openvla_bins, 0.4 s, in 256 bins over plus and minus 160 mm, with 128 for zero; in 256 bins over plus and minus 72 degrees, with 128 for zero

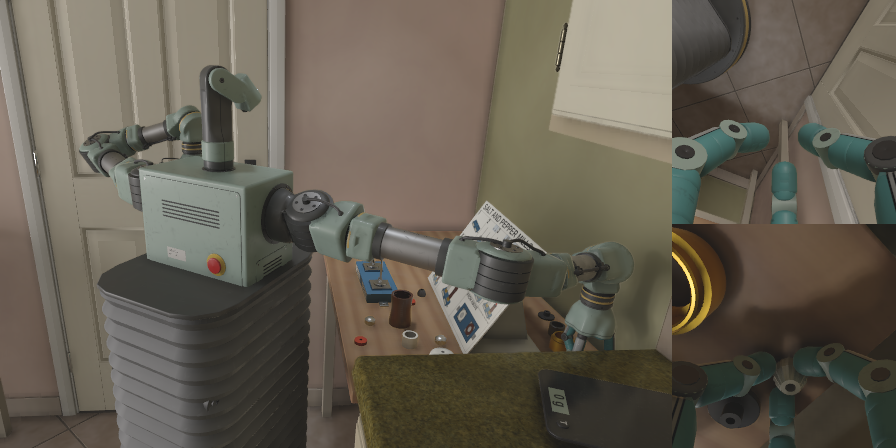R 518 301 1004, -4 94 33, 26 33 -91, 18, tips 0 -15 145, 16 7 145, -17 8 145. L -423 -67 1426, -4 94 33, -89 -18 41, 23, tips 0 20 147, 17 -10 147, -17 -10 147. Base. Camera 605, 4 -94 -33

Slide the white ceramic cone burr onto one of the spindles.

128 114 124 128 128 128 6 128 128 128 128 128 128 128 128 128 128 128 128 128 128 128 42 128 128 128 128 128 128 128 128 128 128 128 128
